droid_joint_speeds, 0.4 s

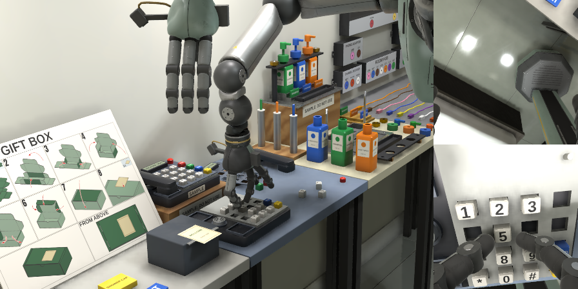R joints 83 22 -115 91 -67 -6 -83, 488 -127 62, -4 -7 -100, -46 -88 8, 20, tips 0 -20 145, 23 93 136, 0 17 147, -23 93 137. L joints -18 138 21 102 -74 43 -145, 480 412 471, 0 0 -100, 0 -100 0, 126, tips 0 76 145, 23 -74 147, 0 -74 147, -23 -74 147. Torso joints 821. Base. Camera 262 1490 743, 16 -94 -31, -99 -16 -3

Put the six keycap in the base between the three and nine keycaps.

[0.19, 0.54, -0.05, 0.84, -0.13, -0.15, 0.31, 0.81, 0.000, -0.003, 0.000, 0.000, 0.020, -0.016, 0.000, 0.007, 0.000, 0.000, 0.017, -0.013, 0.00, 0.00, 0.00, 0.00, 0.00, 0.00, 0.00, 0.00, 0.000, 0.000, 0.000, 0.000, 0.000, 0.000, 0.000, 0.000, 0.000, 0.000, 0.000, 0.000, 0.001, 0.000, 0.000, 0.000]
